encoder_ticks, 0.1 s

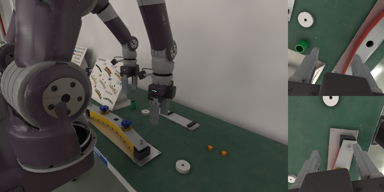R joints -8 14 26 110 0 31 81, 392 -141 179, 0 1 -100, -96 -29 0, 68. L joints -5 26 25 86 1 43 -69, 483 148 180, -1 -1 -100, -96 -29 1, 68. Torso joints 741. Base. Camera 9 -477 453, 63 69 -37, 74 -67 2
1953,2204,2342,3297,2053,2397,2973,68,1991,2347,2329,3030,2056,2538,1266,68,741,0,0,2048

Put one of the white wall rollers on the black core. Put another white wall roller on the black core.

1949,2204,2341,3296,2051,2398,2977,68,1994,2347,2329,3031,2057,2537,1262,68,741,0,-42,2049
